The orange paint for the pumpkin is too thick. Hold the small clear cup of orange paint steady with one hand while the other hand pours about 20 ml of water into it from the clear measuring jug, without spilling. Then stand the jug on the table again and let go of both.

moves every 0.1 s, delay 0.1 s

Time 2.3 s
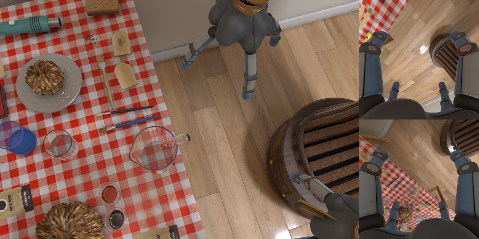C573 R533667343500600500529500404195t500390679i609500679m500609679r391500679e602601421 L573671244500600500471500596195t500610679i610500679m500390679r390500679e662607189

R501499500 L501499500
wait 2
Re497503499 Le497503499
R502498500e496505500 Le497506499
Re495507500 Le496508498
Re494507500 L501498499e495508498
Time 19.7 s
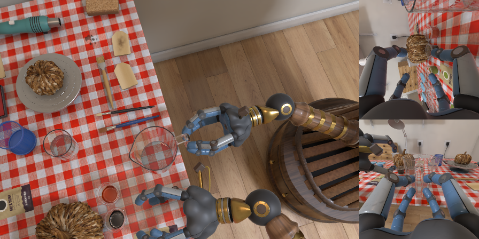C573 R511722303406502465477570567034t500474680i528500680m500528680r473500680e678743312 L484712250406534493518566573090t500555679i555500679m500445679r445500679e619675179

Rt500513492i479499488m499479488r520500489
Rt500518490i473499484m499473484r526501485
Rt500517490i476497486m497476486r523503487
R501499501m495479488r519505489
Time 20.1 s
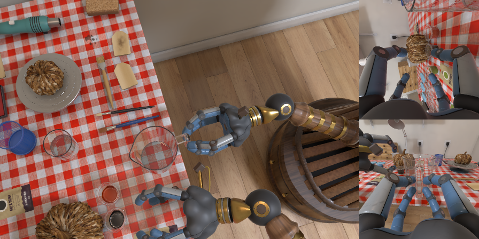C573 R511722303406502465477570567026t500476678i523503677m504522676r479496676e678744312 L484712250406534493518566573090t500555679i555500679m500445679r445500679e619675179

R501496501i479493488r517506490
R500493502r517507490
R499486505i479492488m494480489
R498480510
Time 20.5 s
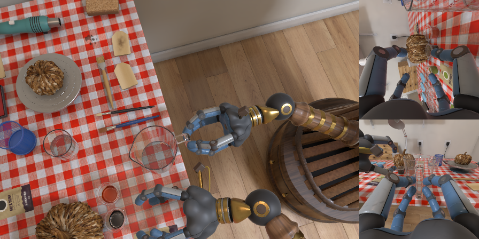C573 R511720303406503465477570567026t500476677i523504677m503522676r479496676e676743310 L484712250406534493518566573090t500555679i555500679m500445679r445500679e619675179

R494477518499498501500i479490487m493481489r517508490
R490478528499495501500
R487483534499492501500i478489487m492481489r517510490
R487488536499490501500
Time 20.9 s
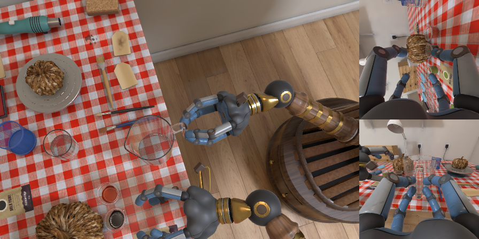C573 R507711312408503461474571566026t500476677i523503677m503522676r479496676e664747316 L484712250406534493518566573090t500555679i555500679m500445679r445500679e619675179

R491493528499492501500i478488488
R496497516
R499498506500498502500t501516491i479487487m491481490r517511491
R500498504
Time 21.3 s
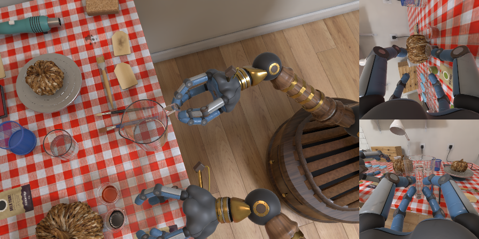C573 R504709321412503453469571563026t500476677i523503677m503522676r479497676e656752327 L484712250406534493519566572090t500555679i555500679m500445679r445500679e619675179

R499498505i478486486m490481490r517512491
R499498506499499501500e495505513
R499498506t501517490i478484486m490481489r517513490e496508523
R499499505499499501500e497509528
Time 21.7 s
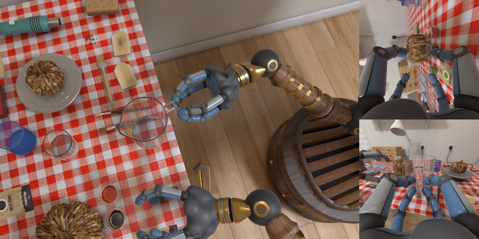C573 R503709323413503452468571563026t500476677i523503677m503522676r479497676e654753331 L484712250406534493518566573090t500555679i555500679m500445679r445500679e619675179

R500499505499498501500e497508529
R501502505t501516491m489481489r517514490e499509536
R502507506500499500500e503511554
R501507507t501517490i478484486m488481489e501511569
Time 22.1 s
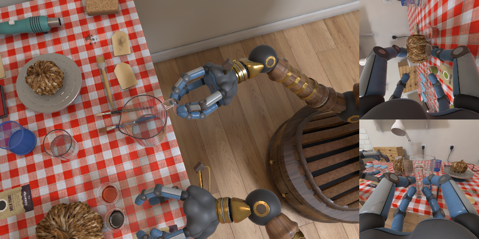C573 R503710325414503450467571562026t500476677i523503677m503522676r479497676e654758350 L484712250406534493519566573090t500555679i555500679m500445679r445500679e619675179

R500500507e495505573
R498492504499499502500e488500574
R497488503499498503500t501517490m487481489r517515490e485496564
R498494506500498502500e491496536
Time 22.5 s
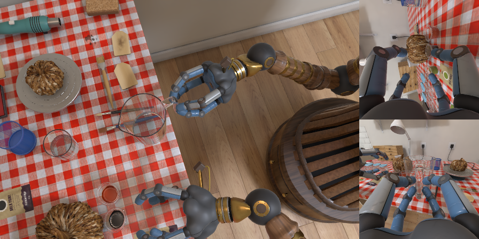C573 R502709327414503449466571562026t500476677i523503677m503522676r479497676e651759379 L484712250406534493518566573090t500555679i555500679m500445679r445500679e619675179

R500497504t501517490r517516490e495497515
R500498504499498501500t501517490e496498510
R499498506499498501500t501517490m486481489e495498511
R494499519500496501500t501517490e490495524
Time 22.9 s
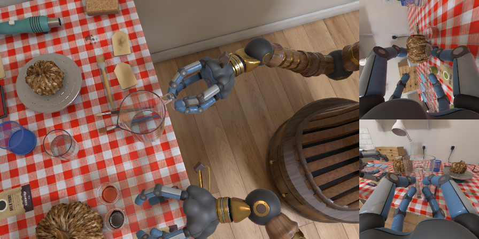C573 R501708329416503446464571560026t500476677i523503677m503522676r479497676e649759384 L484712250406534493518566573090t500555679i555500679m500445679r445500679e619675179

R489499534500493501500t501517490e484489546
R487498543499492501500t502517490e482484559
R486499544499493501500t502517490m485481489e484481557
R488499540500495501500t502517490e488481546
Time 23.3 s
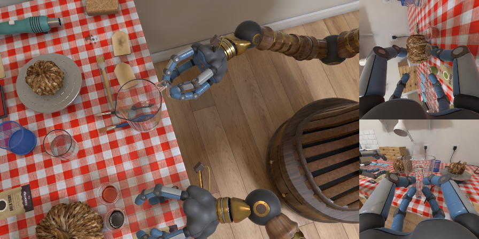C573 R496709343421503439458571557026t500476677i523503677m503522676r479497676e643753405 L484712251406534493519566572090t500555679i555500679m500445679r445500679e619675179

R489499536500496501500t502517490
R492500530t502517490
R494500523t502517490m485481489
R497499515t502517490
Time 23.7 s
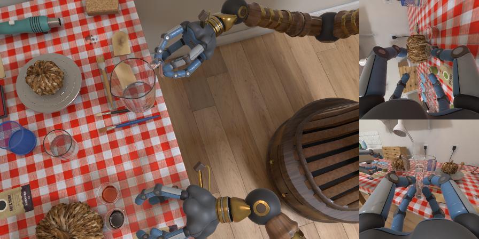C573 R491709358424503435456571555026t500476677i523503677m502522676r479497676e640747416 L484712251406534493519566572090t500555679i555500679m500445679r445500679e619675179

R498499509t502517490
Rt502517490
Rt502518490
Rt502518490
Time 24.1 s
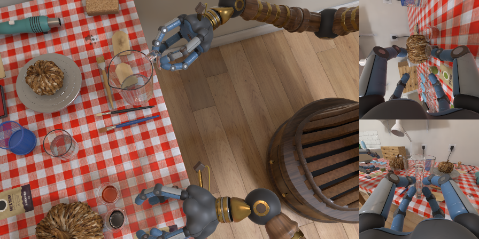C573 R490709361424503435456571555026t500476677i523503677m502522676r479497676e640747417 L484712251406534493519566572090t500555679i555500679m500445679r445500679e619675179

Rt502518489
Rt502518489
Rt502518489
Rt502518489
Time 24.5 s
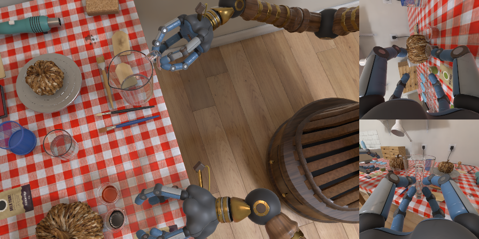C573 R490709361424503435456571555026t500476677i523503677m502522677r479497676e640747417 L484712251406534493519566572090t500555679i555500679m500445679r445500679e619675179

R502497498t502518489
Rt502518489
R502498498t502518489
Rt502518489
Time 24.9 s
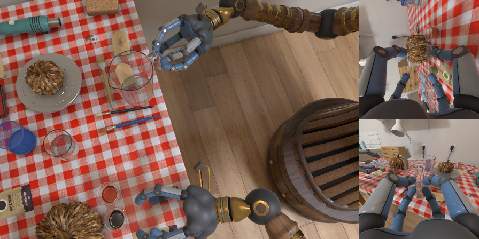C573 R490709361424503435456571555026t500476677i523503677m502522677r479497676e640747416 L484712251406534493519566572090t500555679i555500679m500445679r445500679e619675179

Rt502518489
Rt502518489 L501500500
Rt502518489 L498502504500499500500
Rt502518489 L494505509500498500500
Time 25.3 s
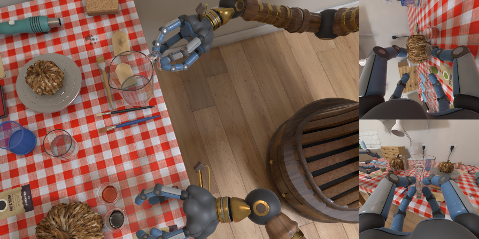C573 R490709361424503435456571555026t500476677i523503677m502522677r479497676e640747416 L484713251406534492518566572090t500555679i555500679m500445679r445500679e619676180

Rt502518489 L489509516500494500500e480509527
R501498500499499501500t502518489 L485512522500490500500e473511539
Rt502518489 L484512523500487500500e470513547
Rt502518489 L485511520500485501500e472512550
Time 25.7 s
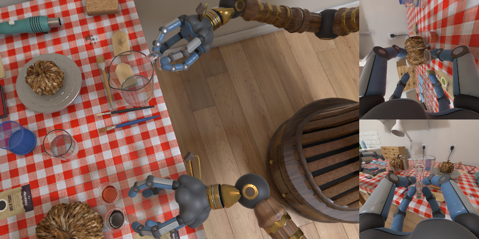C573 R490709361424502435455571554026t500476677i523503677m502522677r479497676e640747417 L478717258408535483511566574090t500555679i555500679m500445679r445500679e609680194

R502498498500500501500t502518489 L487509518500485501500e474509551
R502498498t502518489 L488507516500484500500
Rt502518489 L488506514500484500500
R501498500t502518489 L488506513500484500500
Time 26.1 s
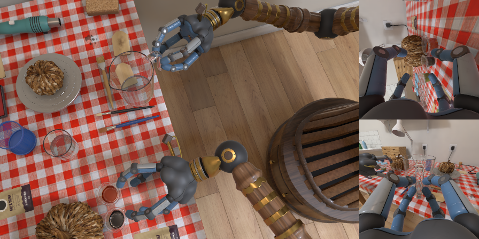C573 R490709361424502435455571555026t500476677i523503677m502522677r479497676e640747417 L472721264413535465496566575090t500555679i555500679m500445679r445500679e601683210

Rt502518489 L487507511499485500500
Rt502518489 L485507510499485500500
Rt502518489 L481505507500487500500
Rt502518489 L478505504500490501500
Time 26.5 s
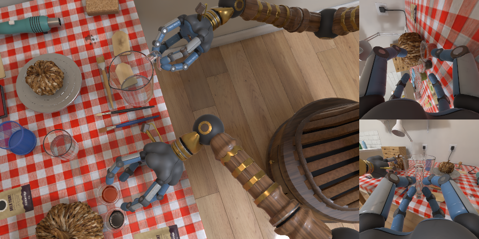C573 R490709361424502435455571555026t500476677i523503677m502522677r479497676e640747417 L464725269425535444478567571090t500555679i555500679m500445679r445500679e592683241

Rt502518489 L479503497500494501500e494492547
Rt502518489 L482502493e497492531
Rt502518489 L486499491
Rt502518489 L491499492
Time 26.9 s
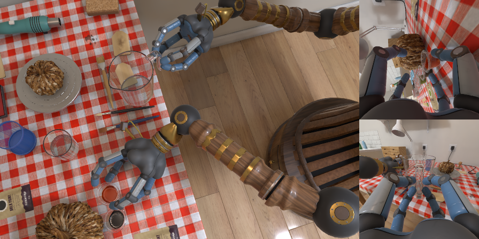C573 R490709361424502435455571555026t500476677i523503677m502522677r479497676e640747417 L455727267429534438472567569090t500555679i555500679m500445679r445500679e591680255

Rt502518489 L494499494
Rt502518489 L497499496t500497500i498500500m500502500r502500500
Rt502518489 L500499498i496500499m500504499r503500499
Rt502518489 L501500499t500498500i498500500m500502500r502500500
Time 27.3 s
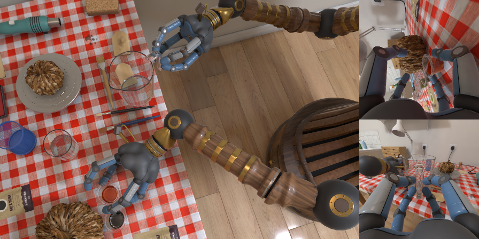C573 R490709361424502435455571555026t500476677i523503677m502522677r479497676e640747417 L452727265429534438472566569088t500554679i554500679m500446679r446500679e591680256

Rt502518489 L502501500
Rt502518489 Lt500498500i498500500m500503500r503500500
Rt502518489 L503500499i499500500m500501500r501500500
Rt502518489 L503501499t500495500i496500500m500504500r504500500
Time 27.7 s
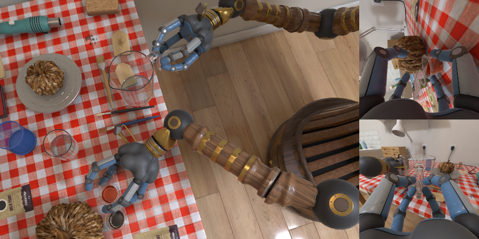C573 R490709361424502435455571555026t500476677i523503677m502522677r479497676e640747417 L452728266429534439472566569083t500552679i552500678m500448678r448500678e591680257

Rt502518489 Lt500495500i496500500m500504500r504500500
Rt502518489 L502500500t500495500
Rt502518489 Lt500499500i496500500m500504500r500500501
Rt502518489 Lt500501500i496500500m500504500r499500500
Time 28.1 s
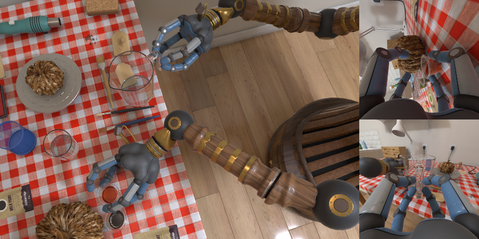C573 R490709361424502435455571555026t500476677i523503677m502522677r479497676e640747417 L453728266429534439472566569075t500547679i548500678m500452678r451499679e591681257

Rt502518489 Lt500498499i498500499m500502499r504501499
Rt502518489
Rt502518489 Lt500496499
Rt502518489
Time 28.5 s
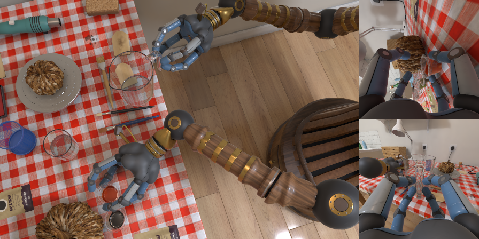C573 R490709361424502435455571555026t500476677i523503677m502522677r479497676e640747417 L453728266429534439472566569072t500547678i545500678m500455678r451499678e591681257

Rt502518489 L502499499
Rt502518489 Lt500498500i499500501
Rt502518489
Rt502518489
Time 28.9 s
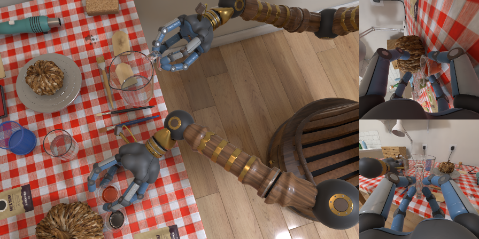C573 R490709361424502435455571555026t500476677i523503677m502522677r479497676e640747417 L453729266429534439472566569071t500546679i546500678m500455677r452499678e591681257

Rt502518489
Rt502518489
Rt502518489
Rt502518489
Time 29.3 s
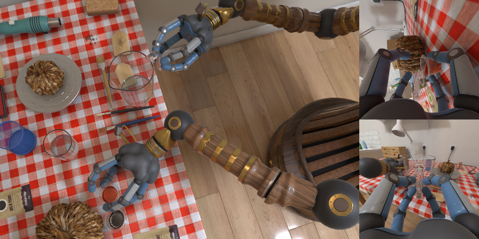C573 R490709361424502435455571555026t500476677i523503677m502522677r479497676e640747417 L453729266429534439472566569071t500546679i545500678m500455677r452499678e591681257

Rt502518489 L502498498
Rt502518489 L503498497
Rt502518489
Rt502518489
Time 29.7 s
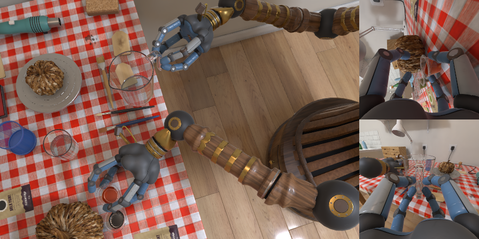C573 R490709361424502435455571555026t500476677i523503677m502522677r479497676e640747417 L453728265429534439472566569071t500546679i545500678m500455677r452499678e591681256

Rt502518489
Rt502518489
Rt502518489
Rt502518489 L502496499
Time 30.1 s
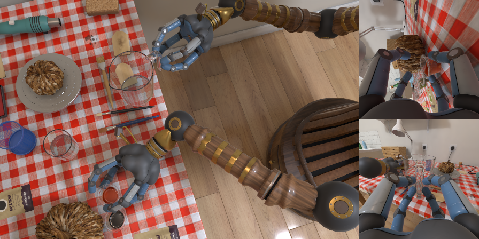C573 R490709361424502435455571555026t500476677i523503677m502522677r479497676e640747417 L453729265429534439472566569071t500546679i545500678m500455677r452499678e591681256

Rt502518489 L503494500
R501497496t502518489 L508492502500504500500
R500495493500501500500t502518489 L513491504500508500500
R500491490502499499500t502518489e490492512 L516493503500512500500
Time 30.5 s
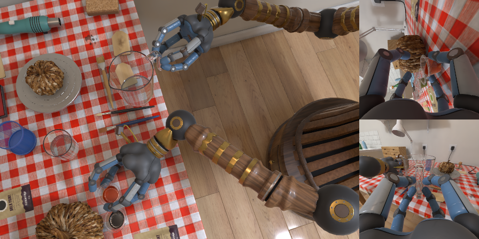C573 R490709360424503435455571555026t500476677i523503677m502522677r479497676e639747417 L455726266426534442475566570071t500546679i545500678m500455677r452499678e591682246

R499488490504497499500t502518489 L517495504500515500500e508504449
R499486491507495498500t502518489 L517496503500516500500e510503451
R500486491509494497500t502518489 L516497502500516500500e513504454
R501486491510492496500t502518489 L516498501500516500500e514503457
